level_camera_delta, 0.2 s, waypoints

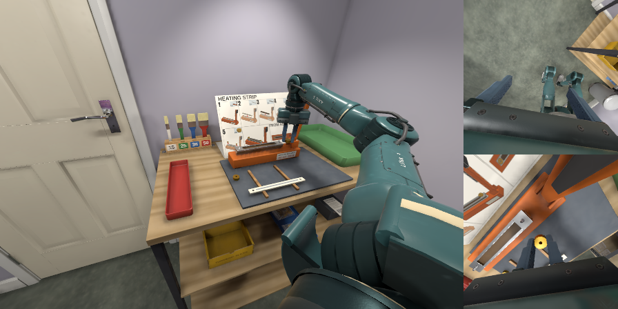R 233 259 590, 0 100 1, 98 0 -21, 23. L -394 164 -70, 0 100 0, 74 0 67, 110. Base. Head -42 29. Camera 383, 0 49 87, 100 0 0

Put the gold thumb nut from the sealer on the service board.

R531516468499500500477 B500500500
